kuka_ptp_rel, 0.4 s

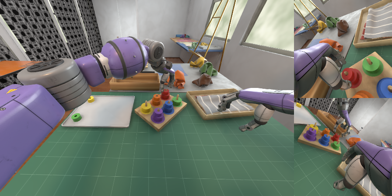R joints 113 99 -62 139 -96 53 -156, 433 -274 122, 16 7 -98, 92 36 18, 60, tips 15 9 125, 21 84 125, 4 84 125, -13 85 122. L joints 130 5 -85 56 86 -59 7, 673 -104 90, 0 0 -100, -70 72 0, 48, tips 14 -15 125, 24 -78 126, 6 -79 125, -10 -40 66. Torso joints 247. Base. Head 0 37. Camera 219 0 362, 80 0 -60, 0 -100 0

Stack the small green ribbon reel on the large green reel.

L: PTP_REL {A1 1.32, A2 7.29, A3 1.48, A4 9.22, A5 -0.12, A6 -2.59, A7 2.19}
L: GRIP(48.5)
